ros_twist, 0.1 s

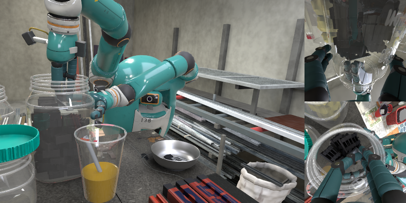R 494 -459 181, -30 0 -96, -83 49 26, 0, tips 0 9 141, 12 17 156, -12 15 157. L 486 -449 142, 52 -85 0, 85 52 0, 126, tips 0 88 138, 12 -66 147, -12 -66 147. Camera 1052 -537 300, -84 48 -23, 48 87 6

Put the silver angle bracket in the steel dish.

right_twist: {linear: {x: 0.011, y: -0.012, z: 0.108}, angular: {x: -0.04, y: -0.26, z: 0.00}}
right_gripper: {position: 0.000}
right_thumb: {thumb_x: 0.000, thumb_y: 0.000, thumb_z: 0.000}
right_index: {index_x: 0.000, index_y: 0.000, index_z: 0.000}
right_middle: {middle_x: 0.000, middle_y: 0.000, middle_z: 0.000}
left_twist: {linear: {x: 0.000, y: 0.000, z: 0.000}, angular: {x: 0.00, y: 0.00, z: 0.00}}
left_gripper: {position: 0.121}
left_thumb: {thumb_x: 0.000, thumb_y: 0.000, thumb_z: 0.000}
left_index: {index_x: 0.000, index_y: 0.000, index_z: 0.000}
left_middle: {middle_x: 0.000, middle_y: 0.000, middle_z: 0.000}
